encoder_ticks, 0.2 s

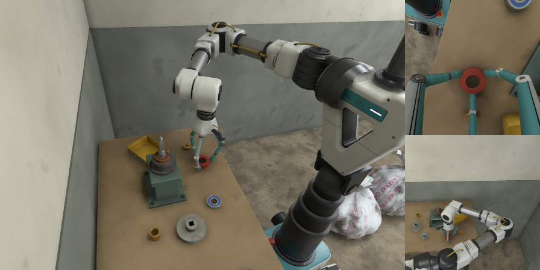R joints 95 73 -99 125 -95 83 -112, 375 -268 16, 0 0 -100, 96 -26 0, 51, tips 0 -31 198, 28 16 199, -27 17 199. Torso joints 293. Camera 665 283 648, -35 -69 -63, -91 41 6
3124,2883,926,3474,963,2996,769,51,0,-31,198,28,16,199,-27,17,199,293

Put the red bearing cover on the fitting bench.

3119,2883,924,3473,958,2990,769,37,0,-17,195,8,4,193,-8,6,193,293
